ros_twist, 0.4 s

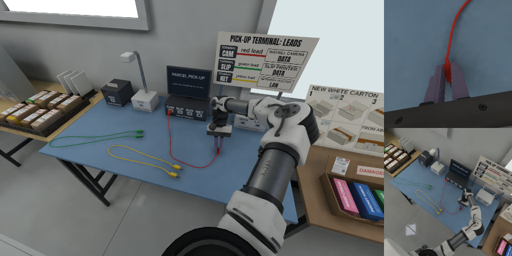R 739 39 28, -45 -13 -88, -2 99 -14, 11. Base. Camera 249 24 626, 69 21 -69, 29 -96 0

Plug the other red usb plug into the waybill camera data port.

twist: {linear: {x: -0.001, y: 0.022, z: -0.006}, angular: {x: -0.70, y: -0.02, z: 0.00}}
gripper: {position: 0.009}
cmd_vel: {linear: {x: 0.000, y: 0.000}, angular: {z: 0.000}}
